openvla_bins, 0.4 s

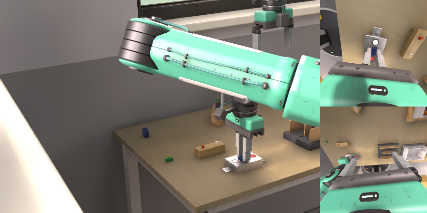R 332 -165 1334, 5 94 34, 85 -22 48, 110. L 230 132 1240, 4 94 34, -46 -28 84, 16. Camera 597, -5 -94 -34

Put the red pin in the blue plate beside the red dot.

128 128 128 128 128 128 255 128 124 127 128 128 128 67
